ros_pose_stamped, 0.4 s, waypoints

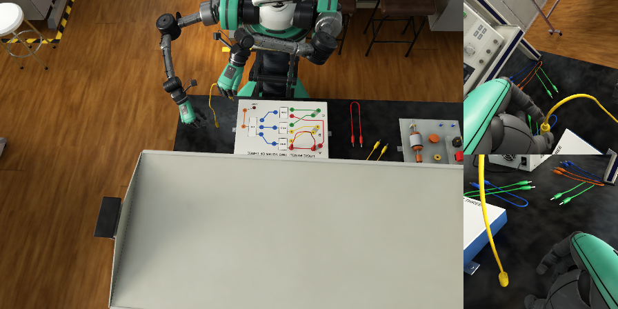R 546 -268 62, -9 52 -85, 98 17 0, 18, tips 15 24 124, 15 70 125, 6 43 74, -10 40 66, -21 39 59. L 558 -128 346, 0 1 -100, -91 41 1, 1, tips 15 -35 124, 16 -57 125, 7 -45 63, -10 -42 56, -22 -41 51. Base. Camera 1227 91 1396, -37 -14 -92, -17 98 -8
right_pose: {position: {x: 0.5460, y: -0.2678, z: 0.0619}, orientation: {x: -0.618, y: -0.736, z: -0.177, w: 0.212}}
right_gripper: {position: 0.0181}
right_thumb: {thumb_x: 0.0148, thumb_y: 0.0237, thumb_z: 0.1242}
right_index: {index_x: 0.0153, index_y: 0.0702, index_z: 0.1254}
right_middle: {middle_x: 0.0061, middle_y: 0.0433, middle_z: 0.0739}
right_ring: {ring_x: -0.0101, ring_y: 0.0405, ring_z: 0.0664}
right_little: {little_x: -0.0211, little_y: 0.0390, little_z: 0.0592}
left_pose: {position: {x: 0.5578, y: -0.1281, z: 0.3462}, orientation: {x: 0.541, y: -0.841, z: -0.004, w: 0.000}}
left_gripper: {position: 0.0010}
left_thumb: {thumb_x: 0.0152, thumb_y: -0.0350, thumb_z: 0.1240}
left_index: {index_x: 0.0159, index_y: -0.0569, index_z: 0.1253}
left_middle: {middle_x: 0.0068, middle_y: -0.0450, middle_z: 0.0631}
left_ring: {ring_x: -0.0104, ring_y: -0.0423, ring_z: 0.0561}
left_little: {little_x: -0.0218, little_y: -0.0413, little_z: 0.0511}
base: {forward: 0.0000, left: 0.0000, turn_left: 0.000}

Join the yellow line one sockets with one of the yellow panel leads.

right_pose: {position: {x: 0.5393, y: -0.2369, z: 0.0445}, orientation: {x: -0.608, y: -0.733, z: -0.208, w: 0.222}}
right_gripper: {position: 0.0176}
right_thumb: {thumb_x: 0.0150, thumb_y: 0.0234, thumb_z: 0.1242}
right_index: {index_x: 0.0152, index_y: 0.0703, index_z: 0.1253}
right_middle: {middle_x: 0.0059, middle_y: 0.0435, middle_z: 0.0737}
right_ring: {ring_x: -0.0103, ring_y: 0.0407, ring_z: 0.0655}
right_little: {little_x: -0.0207, little_y: 0.0390, little_z: 0.0594}
left_pose: {position: {x: 0.5577, y: -0.1281, z: 0.3461}, orientation: {x: 0.541, y: -0.841, z: -0.004, w: 0.001}}
left_gripper: {position: 0.0000}
left_thumb: {thumb_x: 0.0171, thumb_y: -0.0513, thumb_z: 0.1180}
left_index: {index_x: 0.0188, index_y: -0.0400, index_z: 0.1185}
left_middle: {middle_x: 0.0068, middle_y: -0.0449, middle_z: 0.0629}
left_ring: {ring_x: -0.0102, ring_y: -0.0422, ring_z: 0.0562}
left_little: {little_x: -0.0211, little_y: -0.0405, little_z: 0.0517}
